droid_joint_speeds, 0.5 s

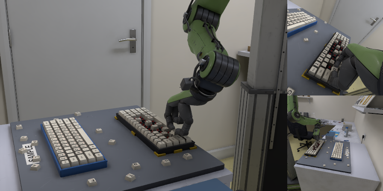R joints -24 23 102 -110 157, 163 -378 46, 3 -12 -99, -87 -48 3, 5, tips 18 31 106, 18 58 108, 7 43 69, -10 41 61. Torso joints 930. Base. Camera 918 -426 364, -96 -5 -28, -5 100 1

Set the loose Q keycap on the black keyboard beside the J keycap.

[0.01, -0.01, -0.01, -0.01, 0.01, 0.98, 0.000, 0.000, 0.000, 0.000, 0.000, 0.000, 0.000, 0.000, 0.000, 0.000, 0.000, 0.000, 0.000, 0.000, 0.000, -0.196]
